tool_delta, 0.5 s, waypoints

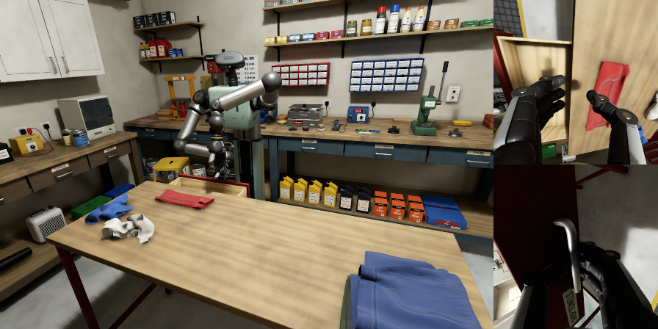R -238 737 1475, -33 61 -72, 26 79 55, 0, tips 0 -11 144, 23 2 146, 0 4 145, -23 2 146. L -181 498 1200, -9 98 -18, -41 -20 -89, 34, tips 0 26 145, 23 -25 147, 0 -25 147, -23 -25 147. Base. Camera 1463, -2 37 93, 100 5 0

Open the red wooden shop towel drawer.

R499512483498499500500t500524485i500487493m500490494r500487493 L500499499500500500501t500500500i500500500m500500500r500500500 B500500500
